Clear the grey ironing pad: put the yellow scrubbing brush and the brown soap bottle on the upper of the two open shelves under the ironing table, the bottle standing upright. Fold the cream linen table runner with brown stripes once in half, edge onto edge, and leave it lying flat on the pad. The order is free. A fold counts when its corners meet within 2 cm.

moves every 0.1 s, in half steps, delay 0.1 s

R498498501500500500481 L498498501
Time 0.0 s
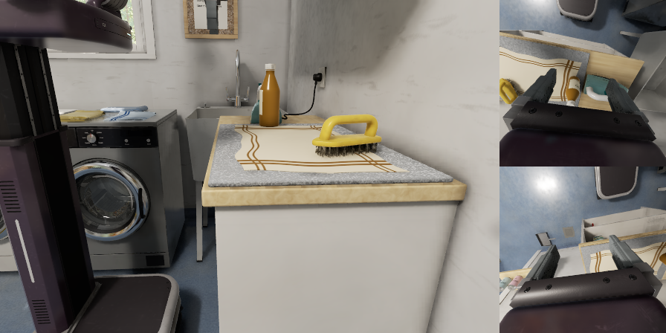C518 R437465367500600500494500600094e402359403 L471468495501600500494500600094e420365503

R505502503498500499500 L501502502499500498500
R519510507494498495500 L502508501498500494500
R537520512491494490500 L507516502499502490500
R557530516488492483500 L513522502498502486500
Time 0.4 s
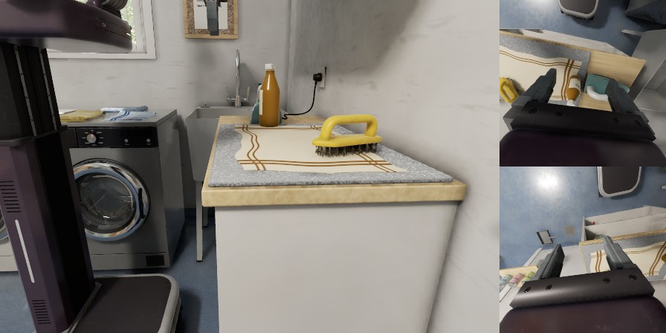C518 R441468368504600496493504600075e404360403 L472470495505600499494501600094e420365503

R575538519485494477500 L518530503496502480500
R587544524485494473500 L521536502497504476500
R594546526486494469500 L523542501498504471500
R596546527488496466500 L526546503496504468500
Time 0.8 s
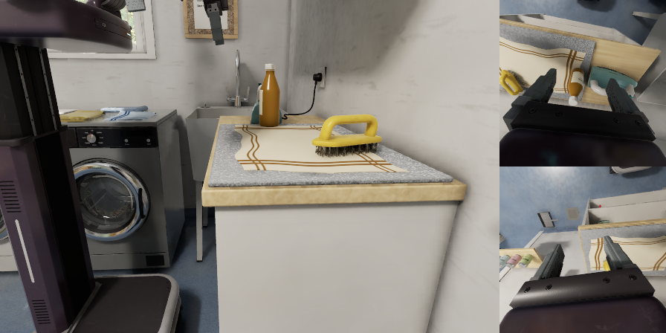C518 R457476371519597487490515598075e411362401 L477477496518598497497503600094e422367504

R596546527491498465500 L528548502496504466500
R597544531493500464500 L528546502498504465500
R599544535496498461500 L528546502498504465500
R599544535498494461500 L528548504498504465500
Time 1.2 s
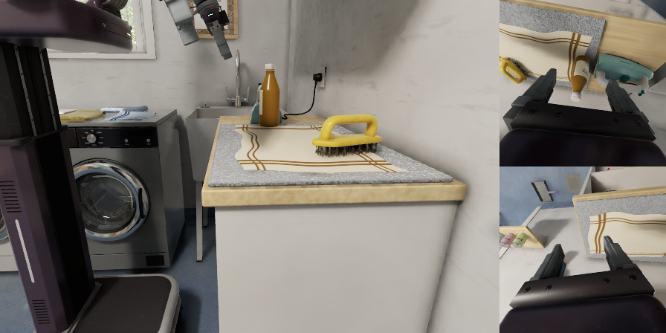C518 R477487377541589481494524597075e426370399 L483488496541591495501505600094e428372503

R596544533503490461500 L528548502498504465500
R596544533505488461500 L526546503500504465500
R594544534509486462500 L526544503500504465500
R592542533512484463500 L526544503500504465500
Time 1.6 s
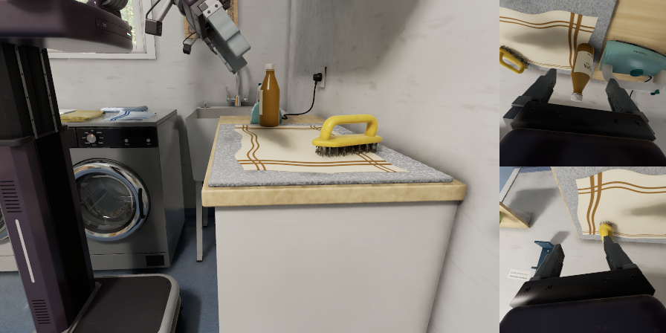C518 R499497383565575486494524597075e442384398 L489498496562578492505506600094e439383502

R590544535515482466500 L526546503500504465500
R591544537516480472500 L526546503500502465500
R588544536518478476500 L523542501500502466500
R588542534521478479500 L520538502501502468500
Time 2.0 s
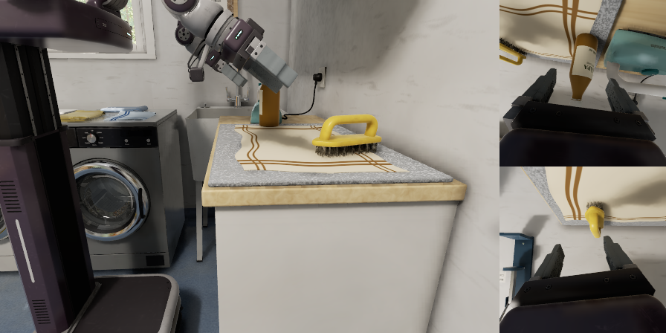C518 R522508391582557506483514598075e457408394 L496509496581557491509503600094e452407501

R579542532522480483500 L516532504502502472500
R570538531519482488500 L513528502502502479500
R556528525515484493500 L509520501501500483500
R536518516510488497500 L504512501500500487500
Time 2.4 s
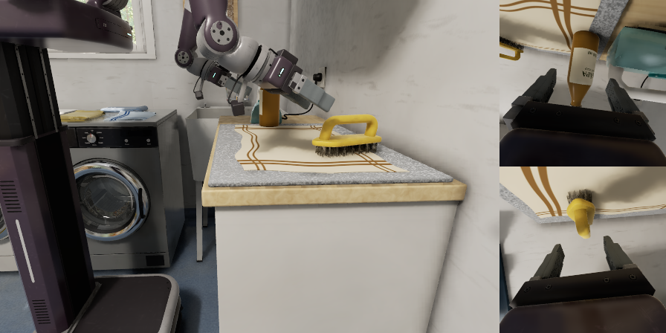C518 R538517398584548524471502596075e463424392 L500515497590543491510500599094e455422501

R519510509 L501508502
R505502503502498499500
hold
hold
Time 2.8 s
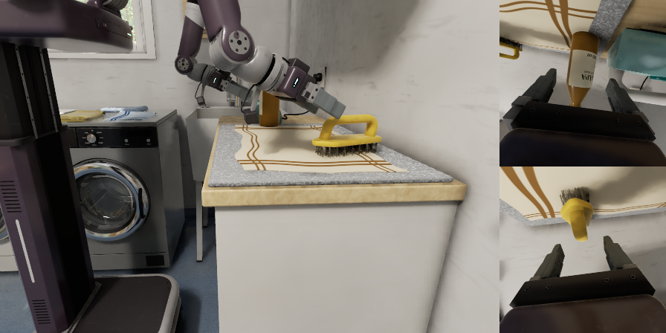C518 R540518399584547528468500595075e464428392 L500517497591541490511500599094e455425501

L498498501e472500504
Le472500504
hold
R499496502
hold
R497496503 Le473500506
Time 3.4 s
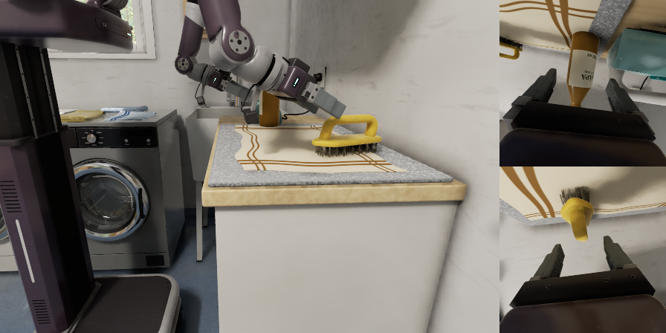C518 R540518399584547528468500595075e464428391 L500516497591541490510500599094e455425501

Le473500506
hold
R498498501500500500481 L500498500
R505504503 L510502499
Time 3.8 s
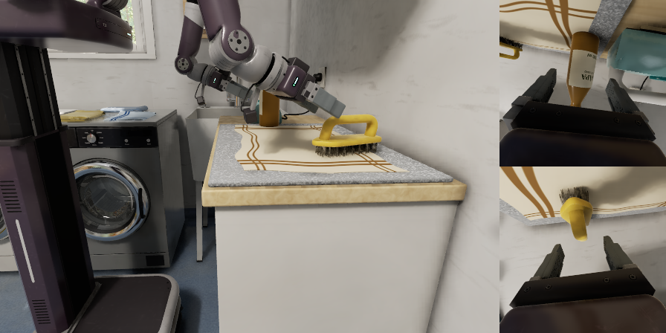C518 R540518399584547528468500595064e464428392 L500517497591541490511500599094e455425501

R511510503 L524506497499500498500
R518518505500502500500 L540510494
R525524507 L550512493
R532528509 L552512492
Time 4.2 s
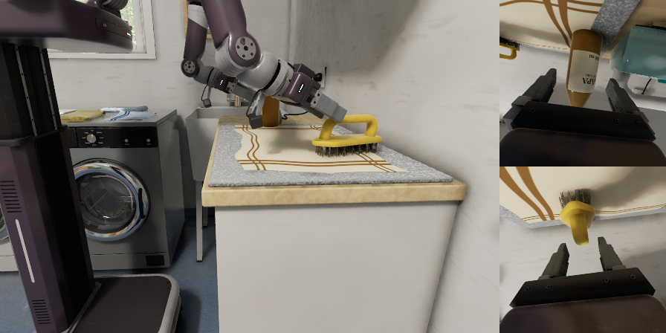C518 R545522400584547528469500595056e465433393 L509519495591540490510500599094e456427501

R535528510500502500500 L550508493
R531524511 L544506495
R526518511499502498500 L541504496
R519512509 L533502498
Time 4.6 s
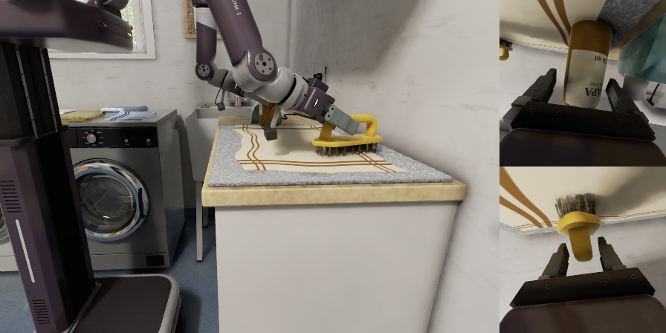C518 R551528401584547527469499595056e466440395 L518521494591540490510500599094e457429500

R512506507 L525500499
R505502503 L513500500
hold
hold
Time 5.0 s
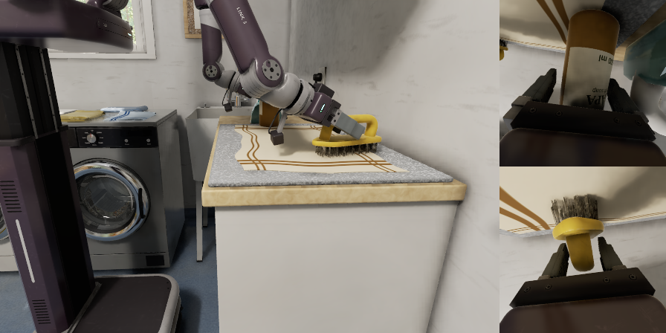C518 R554529402584547527470500595056e467445396 L524521494591540490511500599094e458430500

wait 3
L496496501
hold
hold
R497498503500500500495 L497498503500500500495
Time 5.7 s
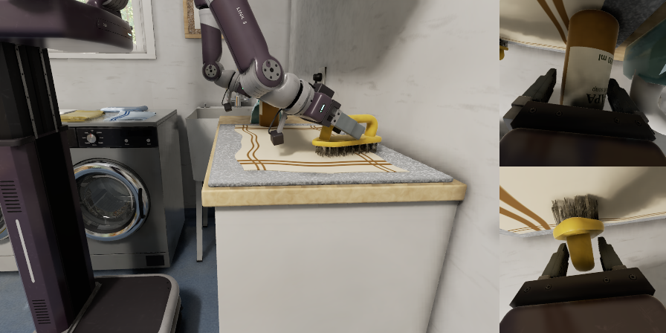C518 R554529402584547527470500595056e467445396 L523521494591540490511500599094e458430500

hold
R498496501500500500495 L499498502500500500495
R498496501 L498498501
R498496501500500500495 L498498501500500500495
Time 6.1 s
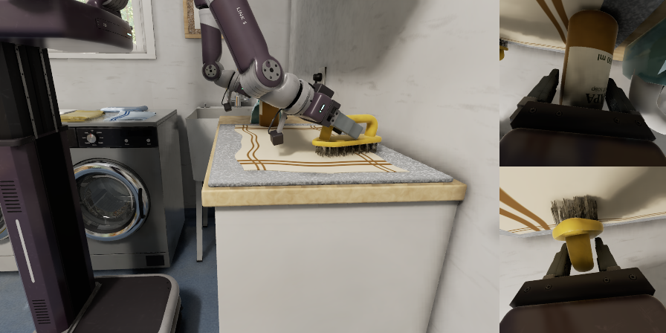C518 R554529402584547527470500595046e467445396 L523521494591541490511500599085e458430500

hold
R496498501500500500495 L498498501499500498495
hold
R499498502498500501495 L498498501500500500495
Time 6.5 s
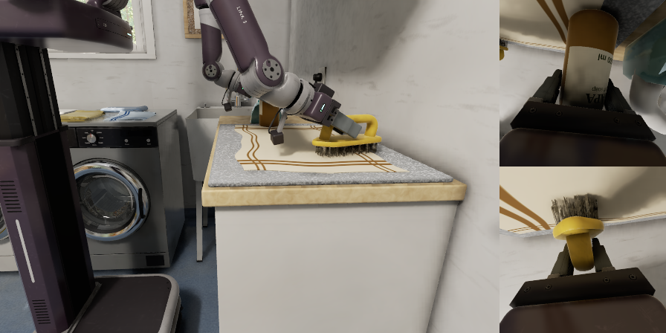C518 R554529402584547527470499595036e467445396 L523521494591540490511500599075e458430500

hold
R498496501499500498495 L498498501500502500495
hold
R496496501500500500495 L497498503500500500495
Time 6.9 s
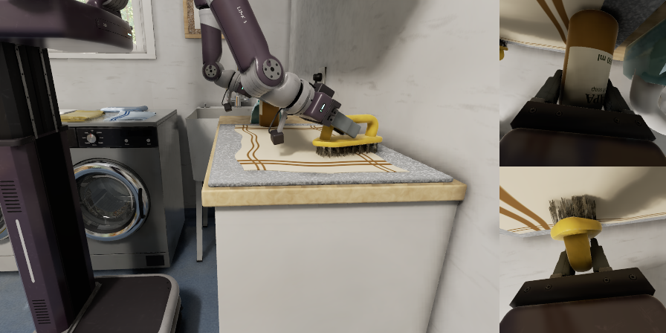C518 R554529402584547527470500595030e467445396 L523521494591540490511500599071e458430500

R496488501 L497492503
R499474502 L498486501500500500505
R485460505500498500500 L496472501
R459452509500496500500 L492458500500502500500
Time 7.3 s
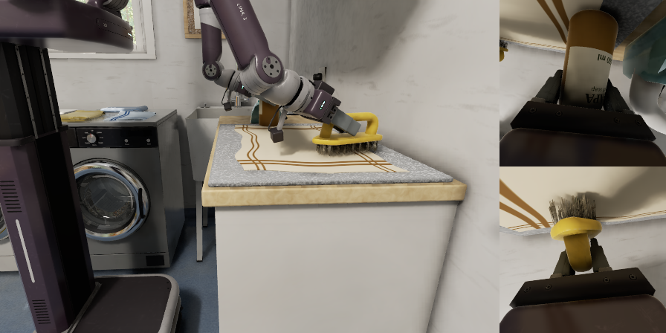C518 R554526402584547527470500595030e467439396 L523520494591541490511500599070e458427501

R430460511500492500500 L474456497500508500500
R407480516502488499500 L451468492499514498500
R393494518502488499500 L434482491499520498500
R390498517499488498500 L428492491499524498500
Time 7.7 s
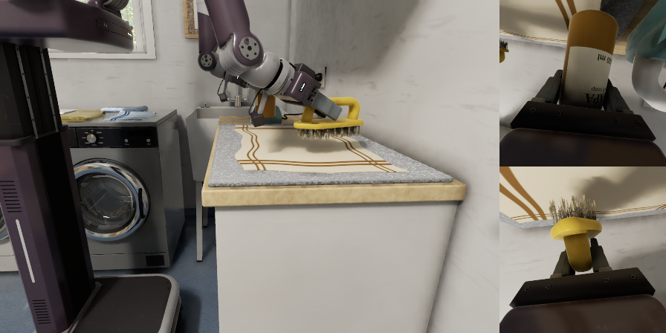C518 R541520404583548530465500594030e465429394 L518513493590541485517500599070e456421502

R391500519500486500500 L424496490500524500500
R390500517502486499500 L419498489500524500500
R388498518502488499500 L419498489500526500500
R388498518500488500500 L419498489499526498500
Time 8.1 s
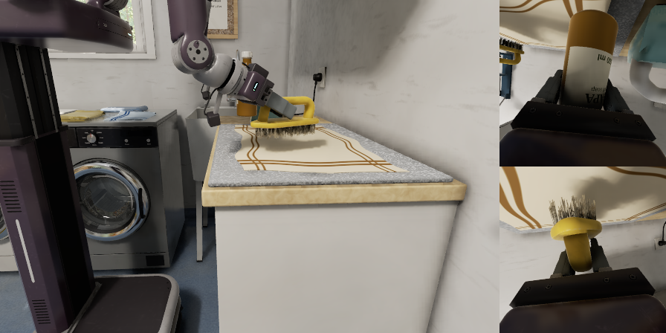C518 R515520408579547538457500590030e458424388 L500513490585541468536500593070e454420510

R388498518500486500500 L419498489499526498500
R388500518502488499500 L419498489500524500500
R390500517502488499500 L419498489498524501500
R390498515502488499500 L419498489498526501500
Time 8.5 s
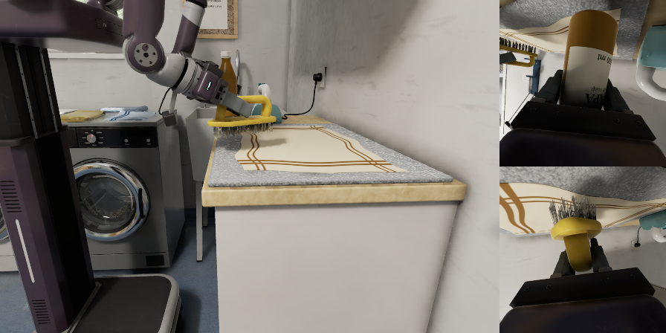C518 R494520411576548544450500587030e454424383 L485513488579541454550499586070e452422515

R390498515501488498500 L419498489500526500500
R388500516500488500500 L422498491500524500500
R394498516500488500500 L431498492498520501500
R404498515500488500500 L441498493498516501500
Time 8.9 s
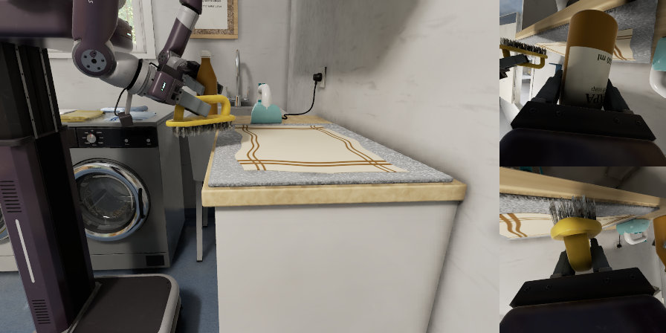C518 R471521414572547550443500582030e444427372 L468512485570541441565499576070e449424525

R424498513502490499500 L456498495500512500500
R447498510 L468498497500510500500
R469500507500496500500 L480498498
R487500504 L492498500
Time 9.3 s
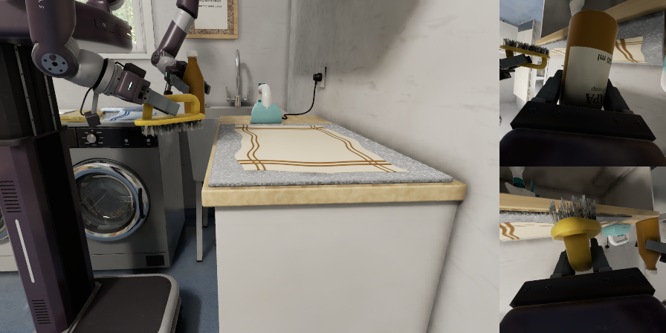C518 R455520416569547555438500579030e431430361 L459513484563541434572500569070e447426532

hold
hold
hold
hold
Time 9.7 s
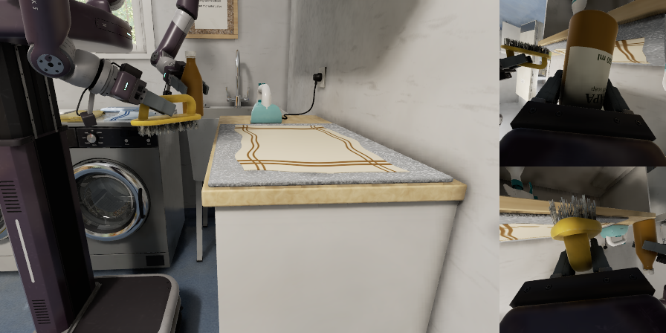C518 R453520417569547555437500578030e430431360 L458513484563541434573500569070e447426532

hold
R496498499
hold
hold
hold
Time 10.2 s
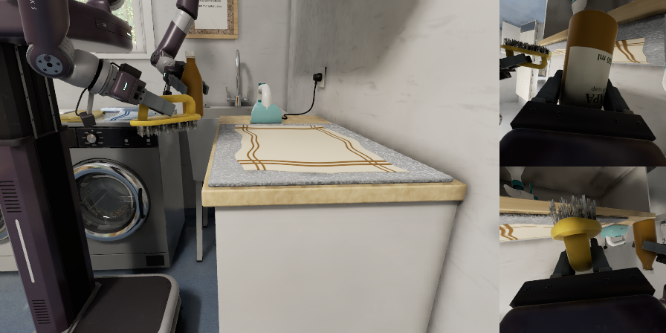C518 R453521417569547555437500578030e429431360 L458513484563541434572500569070e447426532

R498502501 L496500501
R498510501e503514497 L496508501e505512503
R496520501e503524495 L498520501e506524505
R496530501e501534498 L498530501e503534503
R498540501e502542499 L498540501e501542502
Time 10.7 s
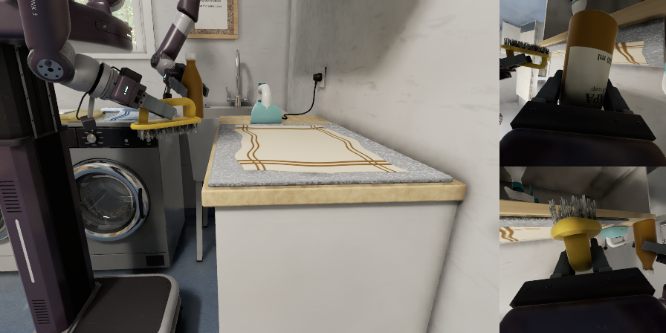C518 R453524417569547555437500578030e430436359 L458516484563541434573500569070e448431532

R498544501e500546500 L496542501e499544502
R496542501e500544500 L496540501e499542502
R496538501e500540500 L496536501e499538502
R498538501e500538500 L496536501e499538502
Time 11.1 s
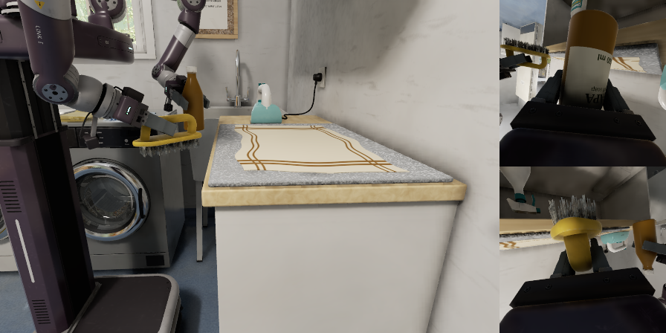C518 R453533417569547555437500578030e430444359 L458525484563541434573500569070e448439532

R498538501e502540499 L496538501e498540501
R498540501e502542499 L498540501e500542500
R498540501e500542500 L498540501e500540500
R498540501e500542500 L496540501e499540502
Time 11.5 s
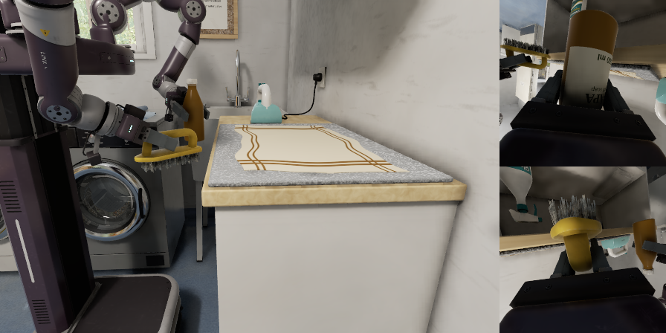C518 R453542417569547555437500578030e430453359 L458534484563541434572500569070e448448532

R496540501e500542500 L496538501e499540502
R496538501e500540500 L498536501e501538502
R498538501e500538500 L498536501e501536502
R498538501e501538502 L499536502e499538502
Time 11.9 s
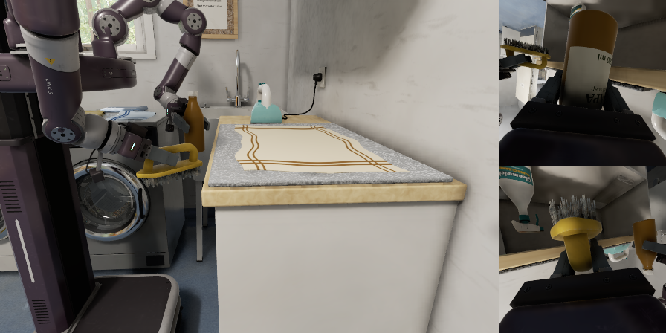C518 R453552417569547555437500578030e430464359 L458544484563541434573500569070e448460532

R498536501e500538500 L499536502e499536502
R498534501e500536500 L498532501e498534501
R498534501e500536500 L496532501e500534500
R498534501e500536500 L496532501e501534502
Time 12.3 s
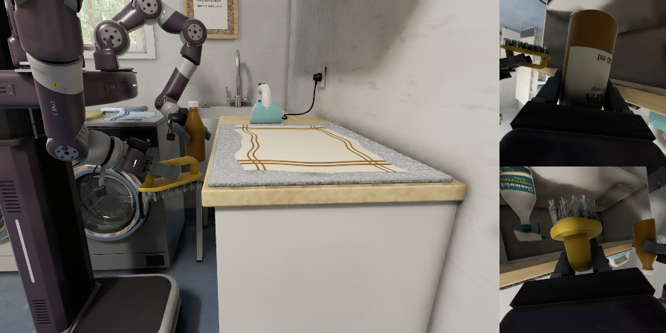C518 R453560417569547555437500578030e430470359 L458552484563541434573500569070e448466532

R498532501e500534500 L498532501e500534500
R498530501e500532500 L498530501e500530500
R496524501e498528501 L498524501e498524501
R496516501e498518501 L496514501e496514501
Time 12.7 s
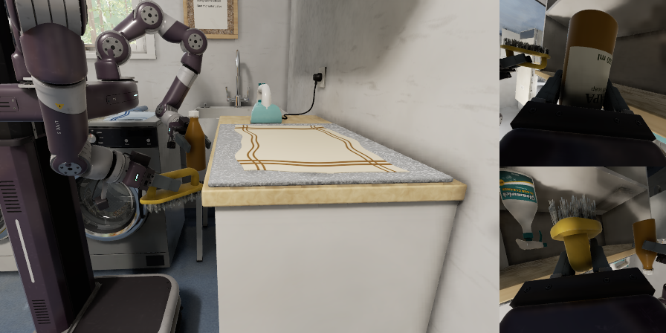C518 R453568417569547555437500578030e430479359 L458560484563541434573500569070e448475532

Re502506499 Le500506500
Re502502501 Le498500501
hold
hold
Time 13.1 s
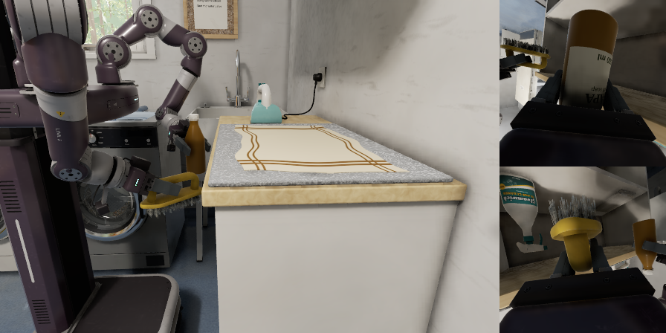C518 R453569417569547555437500578030e430480359 L458561484563541434572500569070e447475532

hold
R499510504500502500500 L501508502
R501528510500504500500 L501520502500498500500
R501550516500506500500 L501534502500494500500
R503568522500508500500 L502548501500492500500
